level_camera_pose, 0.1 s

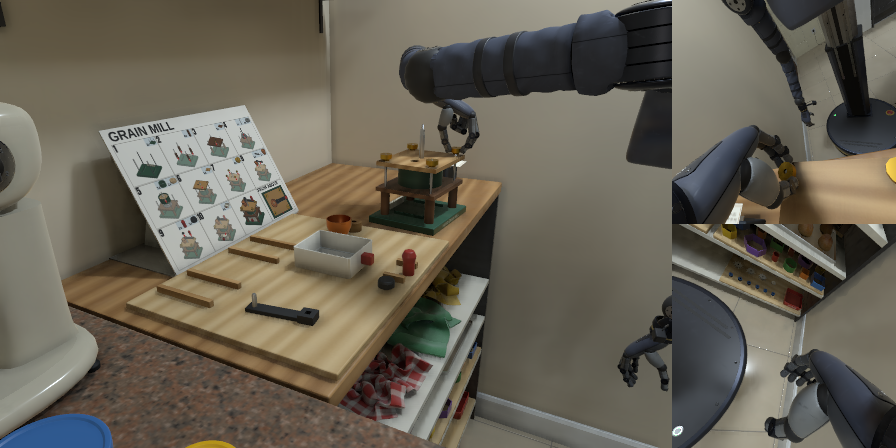R 780 821 1004, 24 93 -28, -61 37 70, 60, tips 15 9 125, 21 84 126, 4 85 125, -12 85 122, -28 87 109. L 286 238 1150, -1 100 -1, -99 -1 13, 19, tips 17 -30 124, 24 -63 125, 6 -65 125, -9 -42 57, -22 -42 51. Camera 1308, 0 35 94, 100 1 0
R695705501524593472439537570060t500500500i500500500m500500500r500500500l500500500 L572559537499600499401499513019t500500500i500500500m500500500r500500500l500500500

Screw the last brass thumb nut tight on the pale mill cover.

Ri500499500m500499500 L572559538500600499401500513023t499501500i500499500m500497500r500501501l500501501
